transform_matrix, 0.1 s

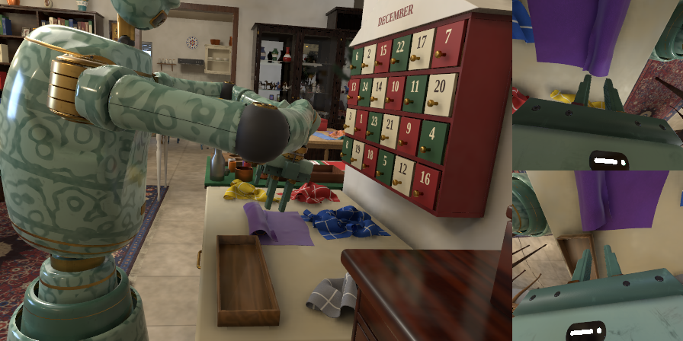R 494 -90 855, -21 -1 -98, 97 10 -21, 24. L 497 166 847, -21 0 -98, -98 1 21, 24. Base. Camera 342 -908 1118, 12 97 -21, 99 -11 6
right matrix: -0.096 0.974 -0.206 0.494 0.995 0.097 -0.007 -0.090 0.013 -0.205 -0.979 0.855; gripper: 0.024
left matrix: -0.007 -0.978 -0.210 0.497 -1.000 0.007 0.001 0.166 0.001 0.210 -0.978 0.847; gripper: 0.024
base: 0.000 0.000 0.000

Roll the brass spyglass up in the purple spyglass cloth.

right matrix: -0.143 0.976 -0.167 0.493 0.990 0.142 -0.016 -0.090 0.008 -0.167 -0.986 0.857; gripper: 0.059
left matrix: -0.007 -0.979 -0.203 0.497 -1.000 0.007 0.000 0.170 0.001 0.203 -0.979 0.847
